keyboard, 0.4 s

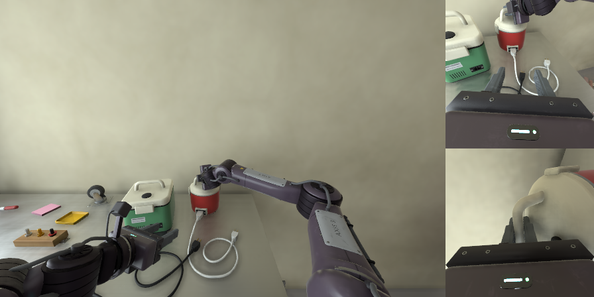R -103 335 718, -31 39 87, 14 92 -36, 14. L -163 327 348, 31 40 86, 94 0 -34, 56. Camera 511, 0 25 97, 100 0 0

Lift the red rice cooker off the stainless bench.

R> a5 r10 s43 x13 L> d24 f28 w48 k4 q8 j1 x7
